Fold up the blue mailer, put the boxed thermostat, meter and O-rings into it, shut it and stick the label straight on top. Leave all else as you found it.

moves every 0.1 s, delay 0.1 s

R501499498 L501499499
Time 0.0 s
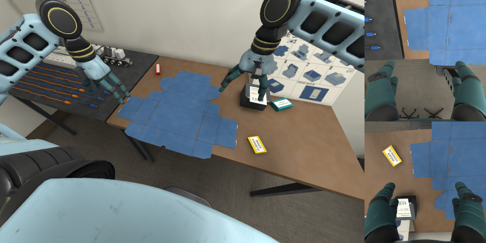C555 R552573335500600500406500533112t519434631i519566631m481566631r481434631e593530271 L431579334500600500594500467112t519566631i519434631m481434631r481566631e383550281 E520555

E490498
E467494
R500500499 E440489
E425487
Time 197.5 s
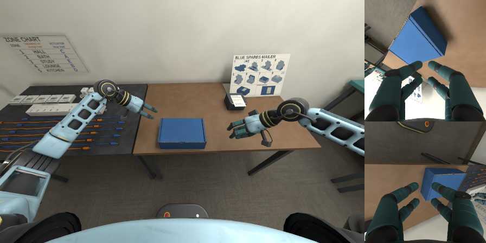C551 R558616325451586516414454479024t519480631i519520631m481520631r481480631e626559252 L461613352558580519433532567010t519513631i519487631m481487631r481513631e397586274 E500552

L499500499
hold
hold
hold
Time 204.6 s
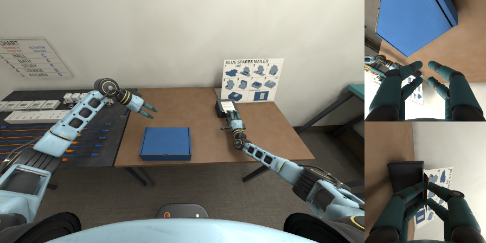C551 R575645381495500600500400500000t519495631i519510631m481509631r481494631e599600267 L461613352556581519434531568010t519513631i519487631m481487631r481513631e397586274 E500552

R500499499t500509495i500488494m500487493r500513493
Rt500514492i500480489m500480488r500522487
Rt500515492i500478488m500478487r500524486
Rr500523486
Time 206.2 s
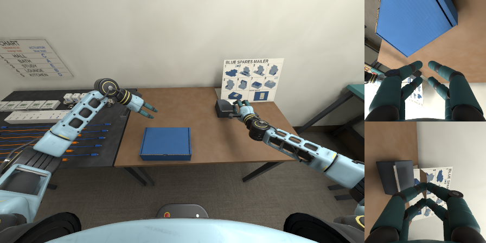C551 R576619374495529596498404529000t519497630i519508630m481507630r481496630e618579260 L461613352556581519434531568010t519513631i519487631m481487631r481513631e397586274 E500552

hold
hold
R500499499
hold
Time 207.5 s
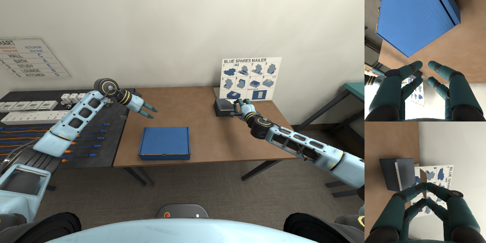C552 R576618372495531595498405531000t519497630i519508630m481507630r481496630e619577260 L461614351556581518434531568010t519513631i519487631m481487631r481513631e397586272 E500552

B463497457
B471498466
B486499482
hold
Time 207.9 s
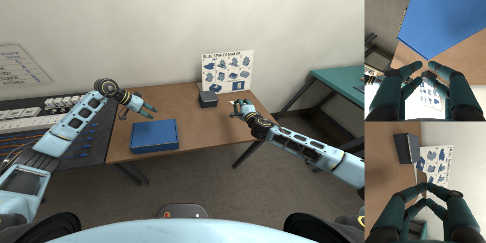C551 R575617374495530595499405530000t519497630i519508630m481507630r481496630e617577265 L460612353556581519433530568010t519513631i519487631m481487631r481513631e395586278 E500552

hold
hold
hold
hold
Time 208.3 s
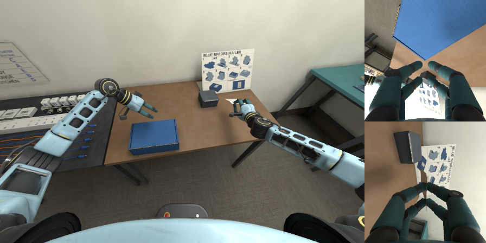C552 R576618373495531595498405531000t519497630i519508630m481507630r481496630e619577258 L461614351556581518434531568010t519513631i519487631m481487631r481513631e398586273 E500552

hold
hold
hold
hold
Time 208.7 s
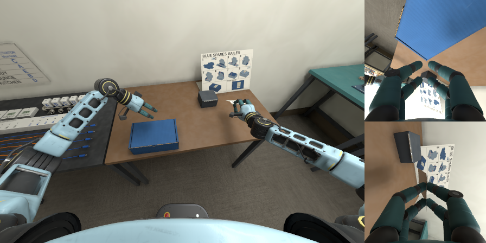C551 R576618373495531595498405531000t519497630i519508630m481507630r481496630e619577260 L461613352556581519433531568010t519513631i519487631m481487631r481513631e397586274 E500552

hold
hold
R479499490 L500499499500503503500t500502500i500498500m500499500r500502500
R457499483500499500500 L500501502500507506500
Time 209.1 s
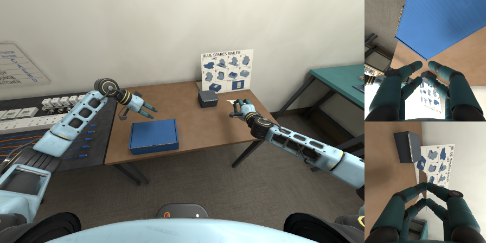C551 R576618373495531595498405531000t519497630i519508630m481507630r481496630e619577260 L461613352556581519434531568010t519513631i519487631m481487631r481513631e397586274 E500552

R442499477499498500500 L501501503501510509500i500499500m500499500r500501500
R438499475 L501501503501510510500
R437499474e482521514 L501500502501510510500
R437498474500498500500e479522516 L501500502501510510500
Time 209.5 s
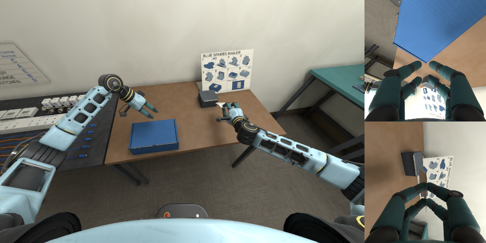C551 R556618365494532595498405532000t519497630i519508630m481507630r481496630e616582262 L461614353549586513439524575013t519515631i519486631m481486631r481515631e400584278 E500552

R438497474500498500500e475523517 L501500502501510510500
R438498474e471526516 L501500502501510510500
R438499475499498500500e467526516 L501500502500510510500
R438499475e463526516 L502500502500510509500
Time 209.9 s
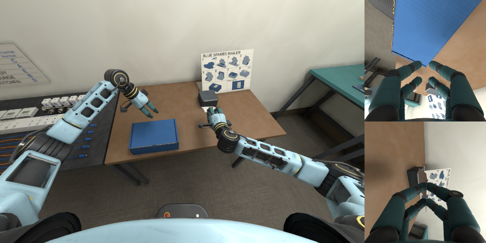C551 R537617357492532594497405532000t519497630i519508630m481507630r481496630e607590267 L461614354541591509445517582013t519515631i519486631m481486631r481515631e403582283 E500552

R438499475500498500500e459525516 L502501502501510509500
R438499474500498500500e456524514 L502501502501510510500
R439498474e453522513 L501500502501510510500
R439498474499498500500e450520511 L502500502501510510500
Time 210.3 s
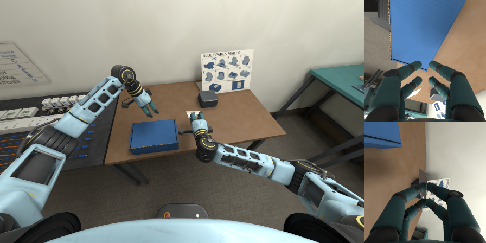C551 R513617347490532594496405532000t519497630i519508630m481507630r481496630e594599272 L462615355530595504456510589013t519515631i519486631m481486631r481515631e408579287 E500552

R439498474499498500500e448517509 L502500501501510510500
R438498474e446514507 L502500502501510510500
R438498474499498501500e445511505 L502500501501510510500
R438499474e444508502 L502500502501510509500
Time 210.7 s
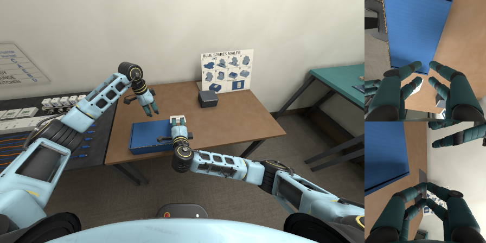C551 R494617339489533594496406533000t519497630i519508630m481507630r481496630e575606275 L462615356520598502465506593013t519515631i519486631m481486631r481515631e412576291 E500552

R439502476499498500500e445505499 L502501501500510509500
R443507482499498500500e448501497 L502500502501510510500
R458520497 L502501502501510510500
R476531511 L503502501501510509500
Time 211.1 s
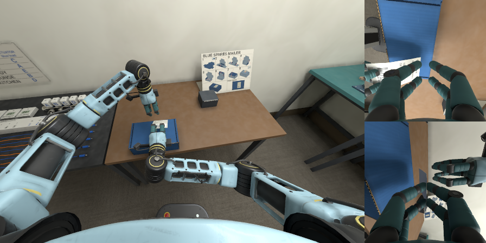C551 R470618331488534593495406534000t519497630i519508630m481507630r481496630e555608275 L462616357507600500478502597013t519515631i519486631m481486631r481515631e416574294 E500552

R491533512t500512494i500478488m500478487 L503509497500507507500
R499526505 L504515493
R503520497498498500500 L503520490
R503515494497499500500 L502522488500500500500
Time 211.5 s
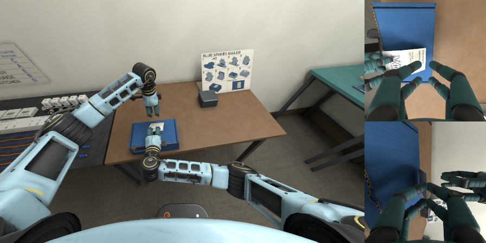C551 R466628334487534593495406534000t519497630i519507630m481507630r481496630e549608273 L463619357500600500485500599013t519515631i519486631m481486631r481515631e418574295 E500552

R502514494495499500500 L502524488
R502513495493500499500 L502524488499500499500
R502512496489500499500 L502524489
R502510496487500499500 L502523489499500500500
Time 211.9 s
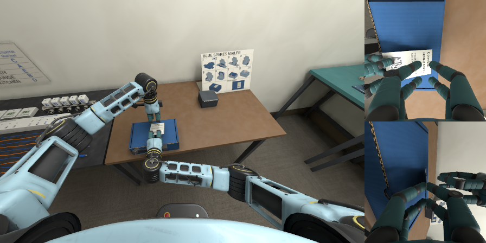C551 R466634332487540591494408540000t519497630i519507630m481507630r481496630e550609272 L463628353500600499485501599013t519515631i519486631m481486631r481515631e417578293 E500552

R501506496490500499500 L501522492
Re499498503 L501522495
L501520497
L501517499
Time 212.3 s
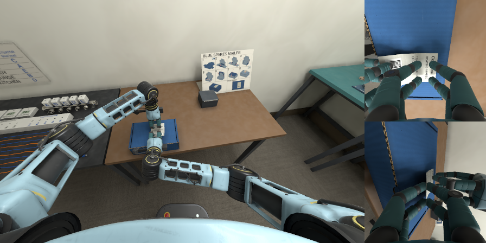C551 R466636331487550586493413549000t519497630i519507630m481507630r481496630e549610272 L464636350500600499485502599013t519515631i519486631m481486631r481515631e416581291 E500552

L501515499
L501514499
L501513498
hold
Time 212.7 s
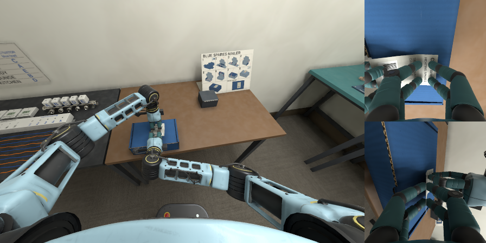C551 R466636332487550586493413549000t519496630i519507630m481507630r481496630e549609273 L464640351500600500485500599010t519513630i519487631m481486631r481513630e417583291 E500552

Li500498501m500499501r500502502
Lt500503502r500503502
Lm500498501
Rt500510495i500484491m500483491r500516491 Lt500504502
R501495498t500503498i500494497m500494497r500505497 Li500497501r500504502
R502490496t500499500i500501500m500501500r500499500 Lr500504503
